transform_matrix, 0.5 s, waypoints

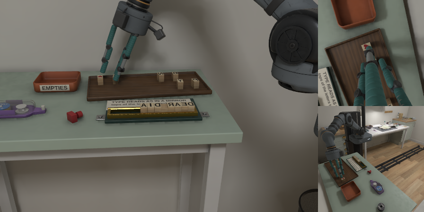R 552 -460 40, 37 -2 -93, 42 -89 19, 41. Camera 516 408 342, -11 -89 -43, -99 11 2
matrix: 0.827 0.419 0.374 0.552 0.459 -0.888 -0.019 -0.460 0.325 0.188 -0.927 0.040; gripper: 0.041

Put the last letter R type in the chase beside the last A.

matrix: 0.827 0.419 0.374 0.552 0.459 -0.888 -0.020 -0.460 0.324 0.189 -0.927 0.034; gripper: 0.025
